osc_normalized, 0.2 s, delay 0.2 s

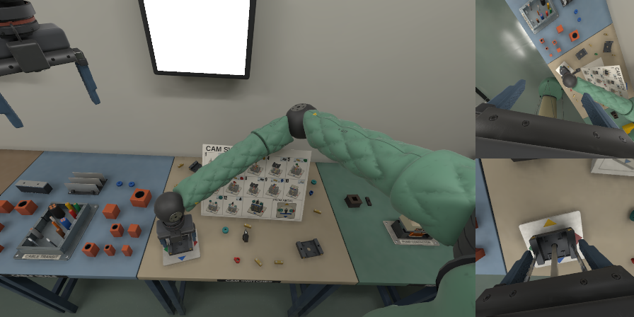R 650 -20 928, -1 0 -100, -50 -87 0, 90. L 735 93 1467, 0 0 -100, 0 -100 0, 110. Base. Camera 274 112 1681, 49 -54 -69, -70 -71 5

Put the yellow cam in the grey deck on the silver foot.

[0.003, -0.002, 0.205, 0.000, 0.000, 0.000, -0.64, 0.000, 0.000, 0.000, 0.000, 0.000, 0.000, -1.00, 0.000, 0.000, 0.000]
